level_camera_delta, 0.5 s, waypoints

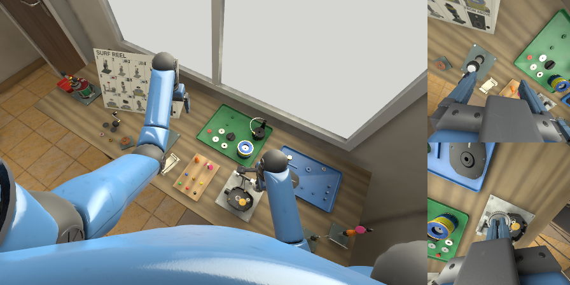R 181 779 245, 1 100 1, 7 1 -100, 7. L -160 678 544, 0 100 0, 99 0 -12, 94. Base. Camera 896, 0 87 49, 100 0 0

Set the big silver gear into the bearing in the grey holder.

R423532469499492501493 L500500500 B500500500
